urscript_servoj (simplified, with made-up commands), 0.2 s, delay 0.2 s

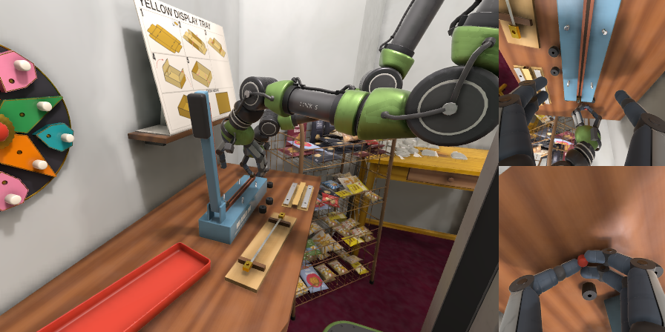R joints -3 12 62 -24 -40 -142, 577 -220 3, -2 1 -100, -93 36 2, 1, tips 0 -10 129, 12 12 131, -12 5 129. L joints -21 5 90 -1 -52 -152, 539 0 129, 0 -31 -95, 100 0 0, 101, tips 0 59 146, 12 -58 147, -12 -58 147. Torso joints 826. Base. Camera 296 620 382, 31 -88 -35, -94 -34 2
right: servoj([-0.0578, 0.2087, 1.0827, -0.4163, -0.6988, -2.4734])
right: rq_move(253)
right: set_thumb([0.000, -0.010, 0.129])
right: set_index([0.012, 0.012, 0.131])
right: set_middle([-0.012, 0.005, 0.129])
left: servoj([-0.3752, 0.0878, 1.5776, -0.0201, -0.9100, -2.6453])
left: rq_move(51)
left: set_thumb([0.000, 0.059, 0.146])
left: set_index([0.012, -0.058, 0.147])
left: set_middle([-0.012, -0.058, 0.147])
set_torso([0.826])
set_base([0.000, 0.000, 0.0000])

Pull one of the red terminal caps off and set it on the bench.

right: servoj([-0.0568, 0.2126, 1.0702, -0.4200, -0.6903, -2.4693])
right: rq_move(255)
right: set_thumb([0.000, -0.007, 0.128])
right: set_index([0.012, 0.005, 0.127])
left: servoj([-0.3749, 0.0887, 1.5763, -0.0197, -0.9098, -2.6456])
left: rq_move(52)
set_base([0.000, 0.000, 0.0001])
